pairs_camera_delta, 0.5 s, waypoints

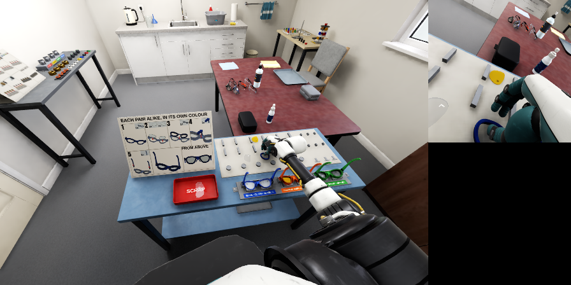R 276 45 879, -20 60 77, -3 -79 61, 18, tips 15 30 124, 23 63 125, 6 63 125, -10 40 67, -21 39 60. Base. Head -23 47. Camera 714, 0 -68 -73

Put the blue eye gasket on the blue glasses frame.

position x=+1 y=+10 z=+10 rotation rx=+0.5 ry=-4.4 rz=-5.3 grip=-1 thumb thumb_x=+0 thumb_y=+0 thumb_z=+0 index index_x=+0 index_y=-1 index_z=+0 middle middle_x=+0 middle_y=+0 middle_z=+0 ring ring_x=+0 ring_y=+0 ring_z=+0 little little_x=+0 little_y=+0 little_z=+0 | base forward=+0 left=+0 turn_left=+0.0
